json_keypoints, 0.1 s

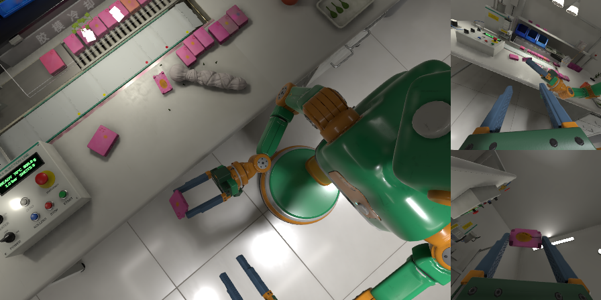R 441 -237 193, 96 -19 19, 7 85 52, 69. L 445 -37 229, -4 -93 -36, -87 -15 47, 58. Camera 354 -160 1004, -10 -14 -99, -77 64 -1
{"right": {"points": [325.5, -213.4, 169.6, 437.9, -274.6, 169.5, 443.8, -198.9, 216.3]}, "left": {"points": [449.8, 74.4, 272.0, 411.4, -43.2, 247.1, 479.1, -31.5, 210.1]}}

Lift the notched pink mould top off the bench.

{"right": {"points": [327.1, -200.0, 172.0, 446.4, -240.7, 181.3, 442.9, -166.8, 210.1]}, "left": {"points": [452.9, 68.6, 272.1, 419.4, -50.5, 247.4, 485.6, -35.6, 208.8]}}
